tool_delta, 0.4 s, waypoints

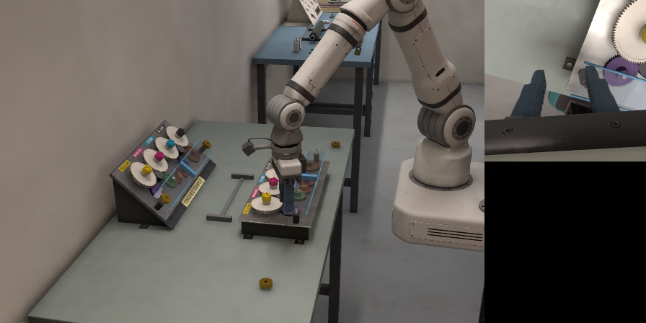R 81 703 1335, 0 100 0, -16 0 99, 42. Base. Camera 823, -1 41 91, 100 3 0

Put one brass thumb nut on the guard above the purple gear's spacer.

R568371528500501465500
